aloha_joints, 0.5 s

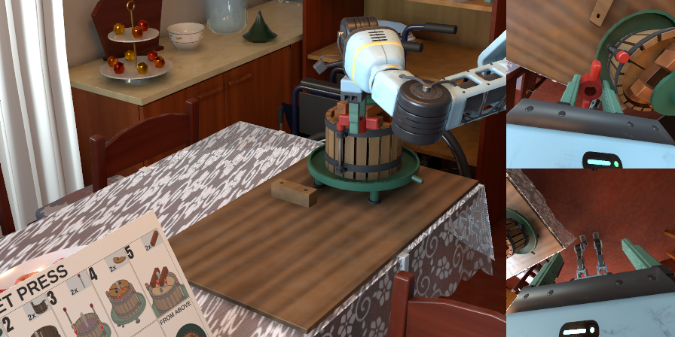R joints 151 28 -90 99 -57 101 -105, 420 -99 418, 0 0 -100, 0 -100 0, 110. L joints -21 85 61 121 94 -103 57, 350 476 228, -1 0 -100, 50 -86 0, 38. Torso joints 406. Base. Camera -861 1655 906, 73 -54 -42, -60 -80 -3
[-0.374, 1.487, 1.068, 2.105, 1.647, -1.802, 1.002, 0.34, 2.638, 0.488, -1.563, 1.736, -0.991, 1.758, -1.834, 1.00, 0.406, 0.000, 0.000, 0.000]

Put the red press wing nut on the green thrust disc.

[-0.400, 1.918, 1.153, 1.934, 1.883, -1.723, 1.214, 0.25, 2.637, 0.488, -1.563, 1.738, -0.991, 1.757, -1.834, 1.00, 0.407, 0.000, 0.000, 0.000]
